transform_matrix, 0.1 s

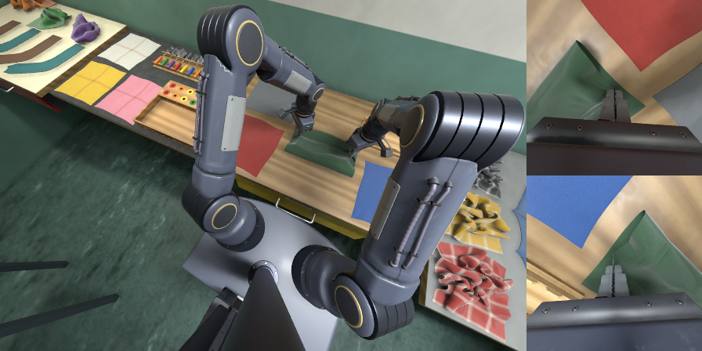R 519 -96 844, 0 0 -100, -77 63 0, 2. L 502 138 846, -1 0 -100, 69 72 -1, 2. Base. Head 30 66. Camera 25 30 1464, 35 20 -92, 50 -87 0
right matrix: -0.633 -0.774 -0.002 0.519 -0.774 0.633 0.003 -0.096 -0.001 0.003 -1.000 0.844; gripper: 0.002
left matrix: -0.722 0.692 -0.008 0.502 0.692 0.722 -0.002 0.138 0.004 -0.007 -1.000 0.846; gripper: 0.002
base: 0.000 0.000 0.000
head: 0.519 1.154

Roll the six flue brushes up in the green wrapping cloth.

right matrix: -0.634 -0.773 -0.002 0.520 -0.773 0.634 0.002 -0.096 0.000 0.003 -1.000 0.844; gripper: 0.003
left matrix: -0.723 0.691 -0.007 0.502 0.691 0.723 -0.001 0.138 0.004 -0.006 -1.000 0.846; gripper: 0.003
